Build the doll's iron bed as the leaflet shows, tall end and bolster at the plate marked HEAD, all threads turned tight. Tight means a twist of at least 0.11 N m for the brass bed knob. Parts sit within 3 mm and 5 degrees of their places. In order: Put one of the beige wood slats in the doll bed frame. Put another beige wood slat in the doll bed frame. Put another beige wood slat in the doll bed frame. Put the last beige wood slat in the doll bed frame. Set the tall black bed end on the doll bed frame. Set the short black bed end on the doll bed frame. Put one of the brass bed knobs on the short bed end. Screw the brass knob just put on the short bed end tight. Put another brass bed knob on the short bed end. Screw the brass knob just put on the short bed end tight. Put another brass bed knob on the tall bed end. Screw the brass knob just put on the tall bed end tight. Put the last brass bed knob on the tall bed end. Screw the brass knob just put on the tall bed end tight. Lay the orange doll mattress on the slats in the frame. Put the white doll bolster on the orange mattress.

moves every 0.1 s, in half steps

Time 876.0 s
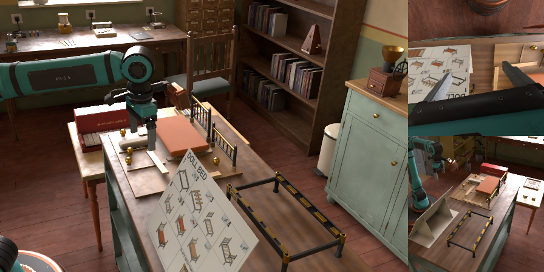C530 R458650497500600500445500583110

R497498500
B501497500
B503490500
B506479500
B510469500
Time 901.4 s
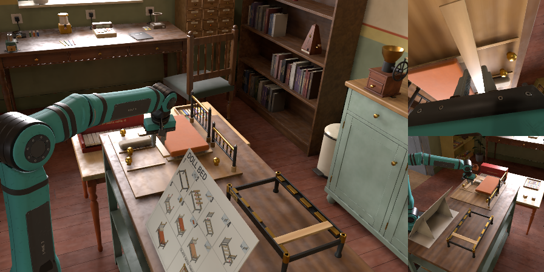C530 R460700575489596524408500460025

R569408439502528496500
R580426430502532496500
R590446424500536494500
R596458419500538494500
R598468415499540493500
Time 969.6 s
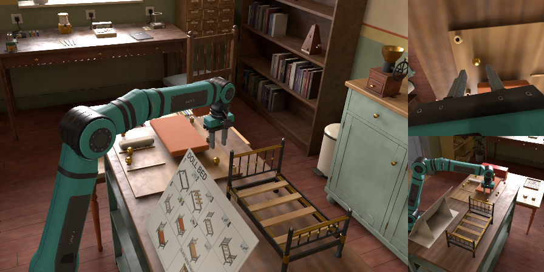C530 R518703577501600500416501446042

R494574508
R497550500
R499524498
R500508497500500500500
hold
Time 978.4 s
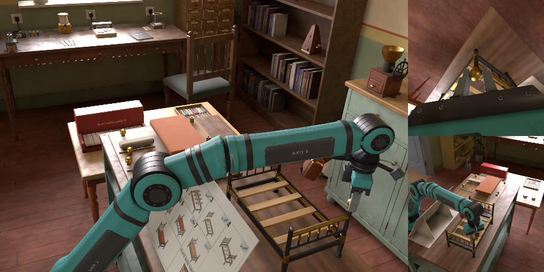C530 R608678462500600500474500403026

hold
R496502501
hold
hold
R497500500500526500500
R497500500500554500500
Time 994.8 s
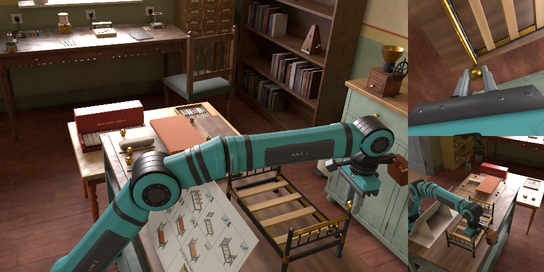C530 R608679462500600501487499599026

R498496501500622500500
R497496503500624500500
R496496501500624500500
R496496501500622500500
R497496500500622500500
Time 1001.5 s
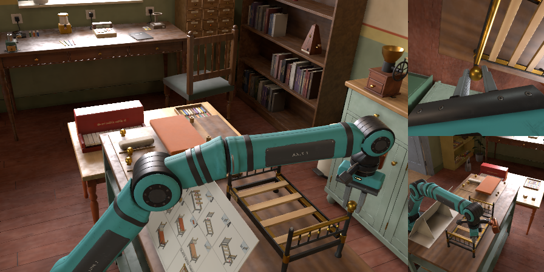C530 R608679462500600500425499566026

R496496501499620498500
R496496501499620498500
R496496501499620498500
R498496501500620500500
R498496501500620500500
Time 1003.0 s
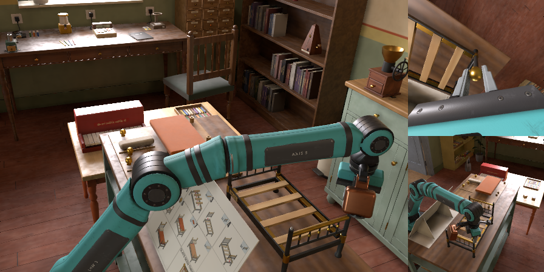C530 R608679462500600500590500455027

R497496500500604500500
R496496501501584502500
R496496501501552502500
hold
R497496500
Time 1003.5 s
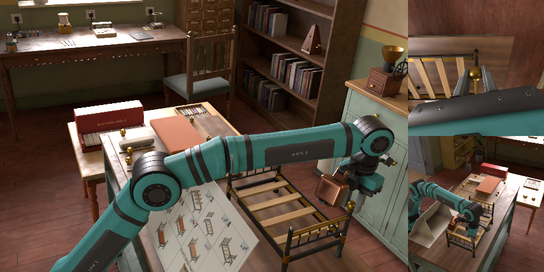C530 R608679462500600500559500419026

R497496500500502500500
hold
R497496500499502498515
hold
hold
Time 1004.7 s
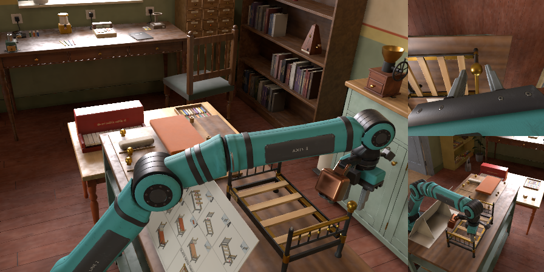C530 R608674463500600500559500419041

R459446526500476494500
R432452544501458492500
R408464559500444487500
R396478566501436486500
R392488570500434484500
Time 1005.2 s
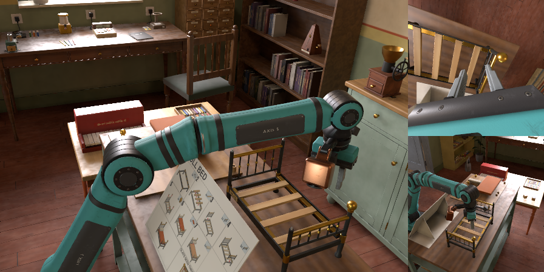C530 R591666474508600502585494447041

R390490572500432484500
R392492570497434484500
R392492570497434484500
R392494570497434484500
R390494572499432483500
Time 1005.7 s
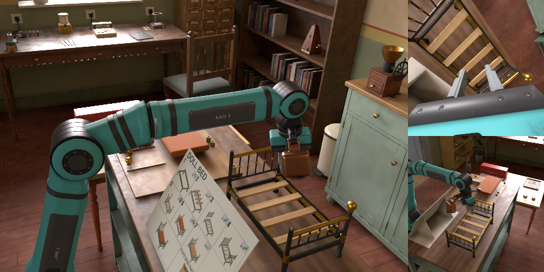C530 R566665490518598507598482498041

R390494572499434483500
R389492573496434483500
R390494572496434483500
R390498572494434484500
R390500572494434487500
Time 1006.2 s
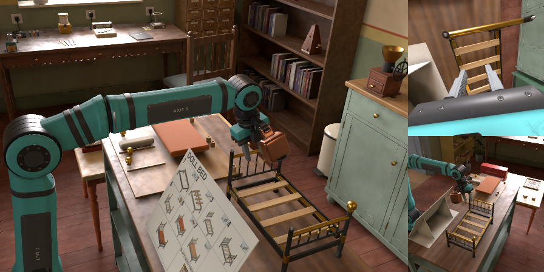C530 R544665504525596515585471544041

R390504572492434488500
R389506570492436488500
R389510570491436489500
R388512569491436492500
R388516569489434493500
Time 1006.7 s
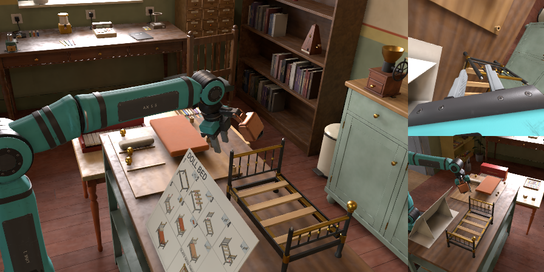C530 R516667522524595521544470585041

R389518567489436493500
R389520567488436495500
R389522567486436496500
R389526567485436497500
R388528566484436500500
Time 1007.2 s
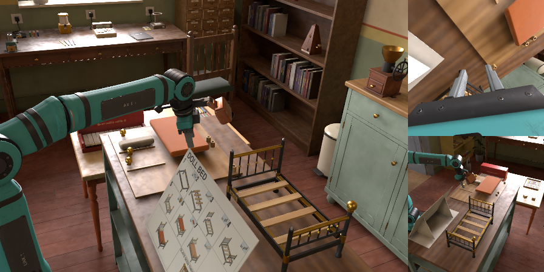C530 R493672536518596521500479598041

R390530564484436500500
R392532565483436501500
R392532565484436503500
R391532563484434503500
R390530564486434502500
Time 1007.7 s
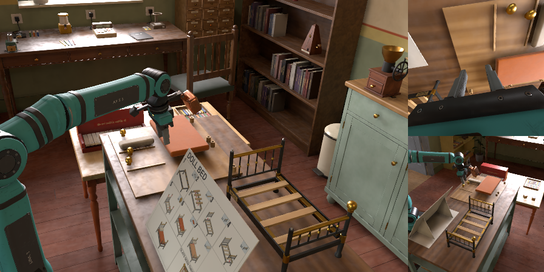C530 R466681552509599514446493584041

R390530564486436502500
R391532563487436503500
R395540562485436504500
R398548560487438506500
R406564556488444505500
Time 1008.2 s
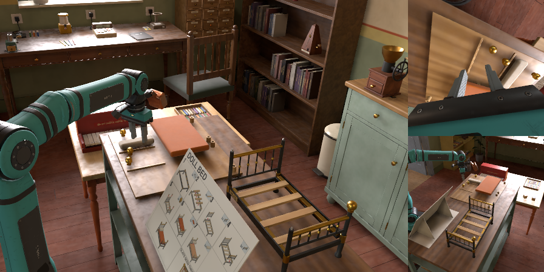C530 R441690566503600505412500547041

R418578548491452505500
R437590537493462504500
R457592523495474504500
R476576512
R490552503498496501500
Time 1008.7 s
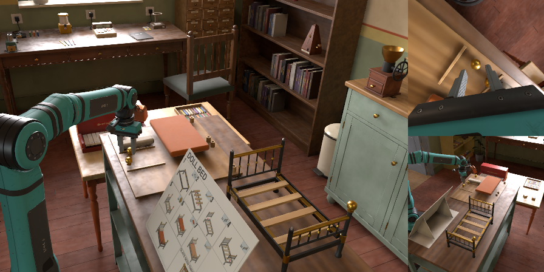C530 R430709573500600500403500525041

R497524500
hold
hold
R500498497
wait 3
R500498497
R502498496
hold
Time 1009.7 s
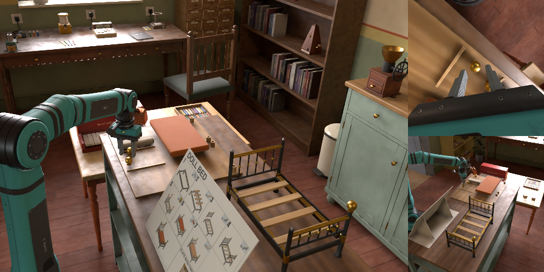C530 R430712573500600500403500525041

hold
hold
R500506497
R502518499
R503532497
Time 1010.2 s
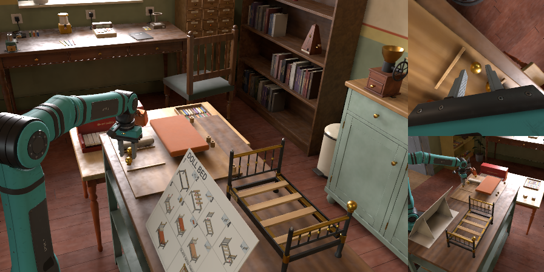C530 R430714573500600500403500525041

R503540497
R500536497
R499528496
R499514498
hold
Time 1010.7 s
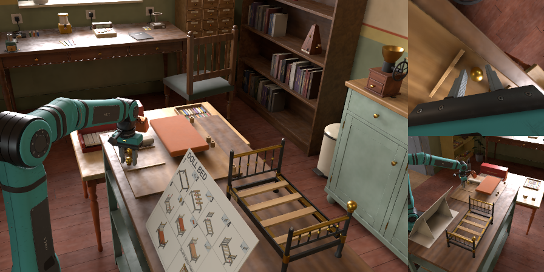C530 R431721573500600500403500525041

hold
hold
R500498497500500500460
hold
hold
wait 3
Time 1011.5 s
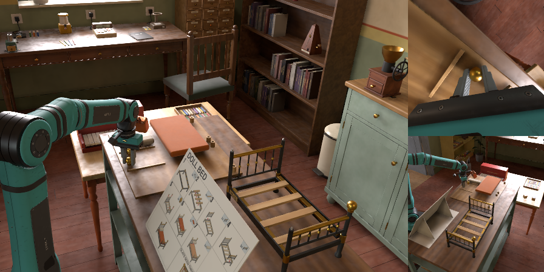C530 R431721573500600499403500525026

R499484498
R499470498
R500446497
R503428495503498500500
R509404489503496500500
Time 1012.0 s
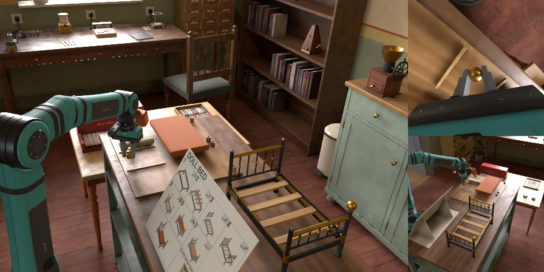C530 R431712573500600500403500524026

R518388485504494499500
R533384477504492499500
R548388470506488498500
R567402459508484494500
R581416450509480492500
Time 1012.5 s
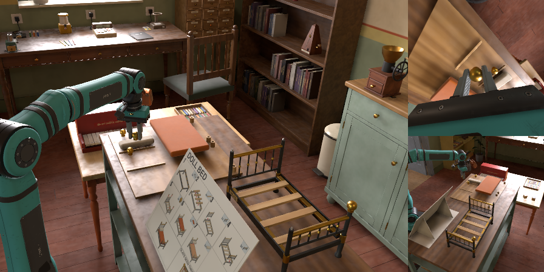C530 R442687567502600505401501515026

R593434443511478491500
R600448439509476489500
R605460438510476487500
R606464437508474485500
R608466435508474485500
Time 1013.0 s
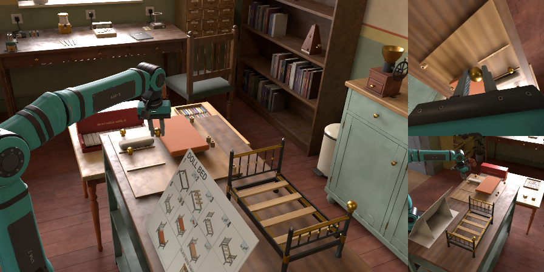C530 R462677555507599514400508498026

R608466435507474484500
R606466434506476482500
R608466432504476481500
R607468431502476480500
R604470428499476480500
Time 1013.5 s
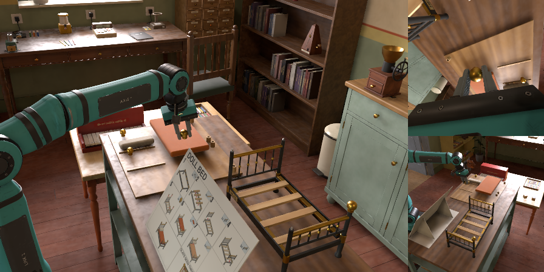C530 R490669539517596521405522477026

R602474422495476481500
R599476419493476482500
R598480415490476485500
R593484411488476486500
R589488407485476489500
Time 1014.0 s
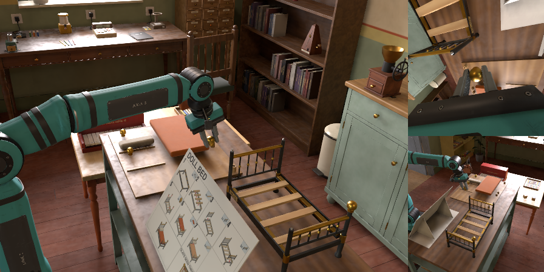C530 R512665520524595520415531458026

R585488402485476492500
R582492399483476496500
R578496397482476497500
R573500394480474501500
R569502389481474503500
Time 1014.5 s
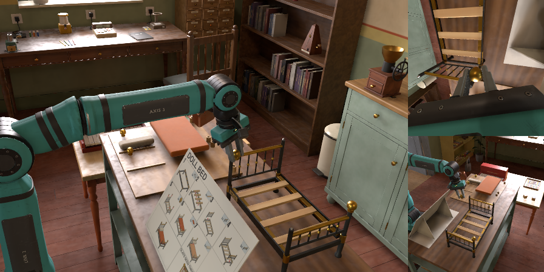C530 R530664497523596513426526437026

R565506388482476507500
R563506389484476509500
R562508387482474510500
R562508387483474511500
R562508387486474512500
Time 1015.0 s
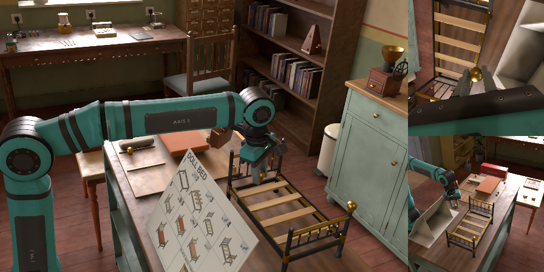C530 R545665472514599505440513421026

R560508389488474513500
R560510389490474513500
R560514392492476515500
R555522398493476514500
R549528412495480512500
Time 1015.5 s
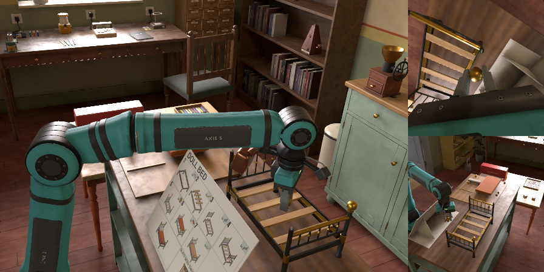C530 R560669447503600501457503410026

R532532439496486508500
R517528467498492504500
R505518488498496501500
hold
hold
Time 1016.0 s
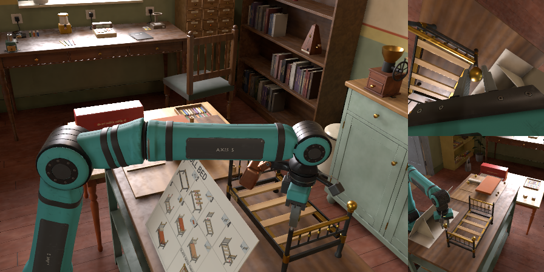C530 R563674441500600500461500408026

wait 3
R497498503
R495498504
hold
R494496502
hold
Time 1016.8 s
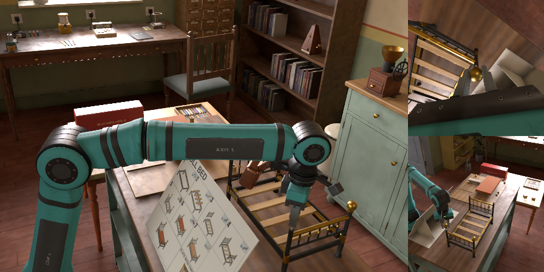C530 R563674441500600500461500408026

hold
hold
R498500501
R497504503
R496510501
R496512501
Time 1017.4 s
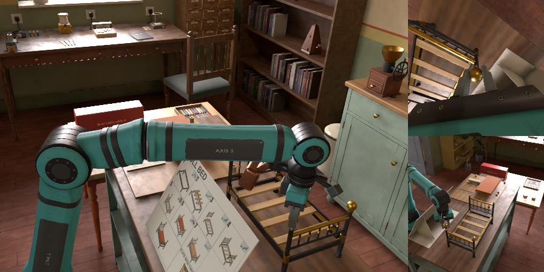C530 R563675442500600500461500408026

R496514501
R498516501
R498514501
R497512500
R496508501
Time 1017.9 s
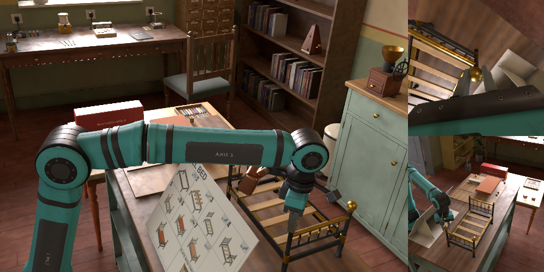C530 R563679442500600500461500408026

hold
hold
hold
R497500500500524500500
R497500500500552500500
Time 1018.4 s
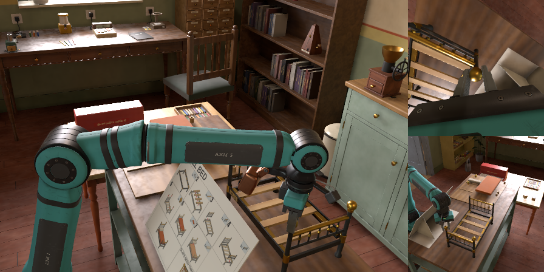C530 R563679442500600500454500411026

R497500500500584500500
R498500501500606500500
R498500501500616500500
R498500501500620500500
R498500501500620500500
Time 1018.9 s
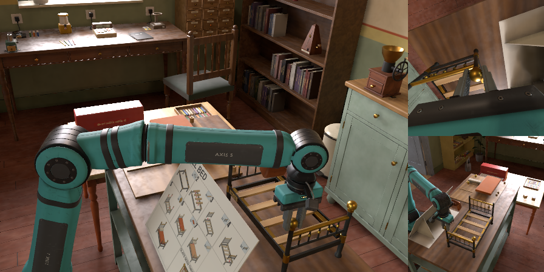C530 R563679442500600500403500476026

R498500501500620500500
R498500501500620500500
R498500501500620500500
R498500501500620500500
R498500501500620500500
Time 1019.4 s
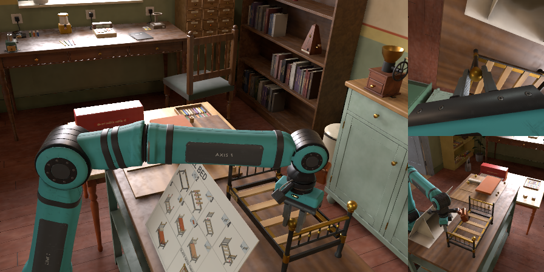C530 R563679442500600500424499565026

R498498501500620500500
R498498501499620498500
R498498501499620498500
R498498501499620498500
R498498501500620500500
